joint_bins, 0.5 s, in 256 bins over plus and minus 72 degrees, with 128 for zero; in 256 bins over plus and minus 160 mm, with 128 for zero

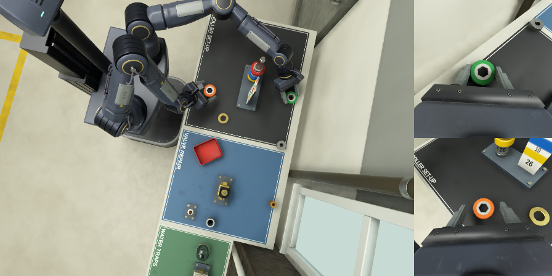R joints -68 54 -48 135 -45 -44 35, 380 38 45, 44 55 -71, 78 -63 0, 78. L joints 22 81 59 49 -56 41 -35, 762 101 17, 49 -51 -71, -72 -69 0, 57. Torso joints 464. Base. Camera 451 -285 1252, -2 9 -100, 97 23 0

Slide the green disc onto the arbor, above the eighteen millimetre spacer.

128 128 128 128 128 128 128 180 125 109 122 140 123 128 158 119 128 128 128 128
